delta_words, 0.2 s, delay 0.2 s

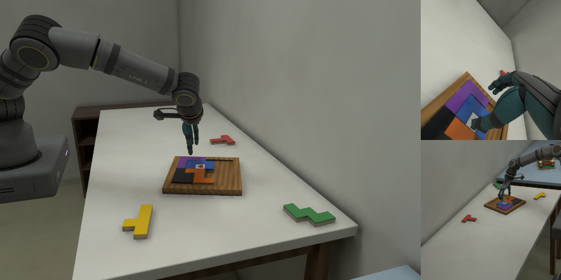R -53 323 812, 6 100 1, 6 -1 100, 61, tips 13 3 105, 18 76 105, 3 77 106. Base. Camera 1188, 0 35 94, 100 0 0

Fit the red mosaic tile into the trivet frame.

R up 34 close 1t500500500i500501500m500500500 B500500500
